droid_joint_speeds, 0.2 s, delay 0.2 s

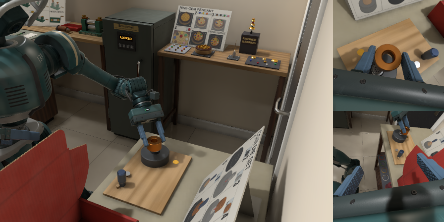R joints 7 53 32 138 -63 88 -48, 300 -214 264, 27 81 -51, 91 -4 42, 110. L joints 35 38 -33 118 -130 70 9, 513 117 109, 57 -49 -66, -64 -77 1, 53. Torso joints 382. Camera 865 -624 700, -34 80 -50, 92 40 3

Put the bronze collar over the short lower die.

[0.00, 0.00, 0.00, 0.00, 0.00, 0.00, 0.00, 0.00, -0.05, 0.05, 0.02, 0.01, 0.02, -0.05, -0.03, 0.61, 0.000]
